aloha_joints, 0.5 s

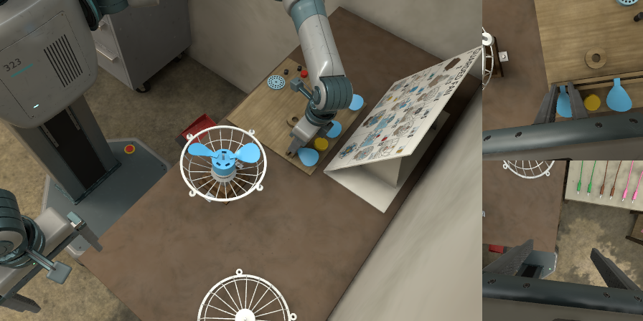R joints 104 52 -81 117 -73 103 -113, 508 -268 237, 0 0 -100, 0 -100 0, 128. L joints 97 46 -106 87 102 -87 39, 623 341 45, -18 0 -98, -1 100 0, 23. Torso joints 639. Base. Camera 841 -210 952, -29 40 -87, 78 63 3
[1.688, 0.808, -1.848, 1.516, 1.778, -1.516, 0.687, 0.18, 1.821, 0.906, -1.422, 2.036, -1.272, 1.805, -1.965, 1.00, 0.639, 0.000, 0.000, 0.000]

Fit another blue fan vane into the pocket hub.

[1.680, 0.809, -1.849, 1.520, 1.771, -1.509, 0.691, 0.15, 1.821, 0.905, -1.423, 2.036, -1.273, 1.805, -1.965, 1.00, 0.639, 0.000, 0.000, 0.000]
